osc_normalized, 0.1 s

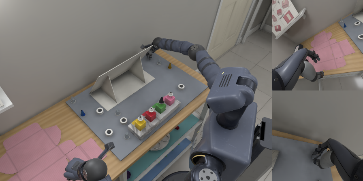R 623 -676 894, 1 0 -100, 67 -75 0, 11, tips 14 32 125, 24 58 126, 6 60 126, -10 40 63, -21 39 57. L 491 349 1113, 0 -1 -100, -100 10 0, 40, tips 15 -20 125, 24 -74 125, 7 -74 125, -10 -41 66, -22 -39 60. Base. Camera 159 584 1985, 28 -61 -74, -91 -42 1

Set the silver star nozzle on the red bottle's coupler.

[-0.011, 0.011, 0.100, 0.000, 0.000, 0.000, 1.00, 0.000, 0.000, 0.000, 0.000, 0.000, 0.000, 0.001, -0.007, 0.001, 0.000, 0.000, -0.006, 0.000, 0.000, 0.000, 0.000, 0.000, 0.000, 0.000, 0.000, 0.000, 0.17, 0.000, 0.000, 0.000, 0.000, 0.000, 0.000, 0.000, 0.000, 0.000, 0.000, 0.000, 0.000, 0.000, 0.000, 0.000, 0.000, 0.000, 0.000]
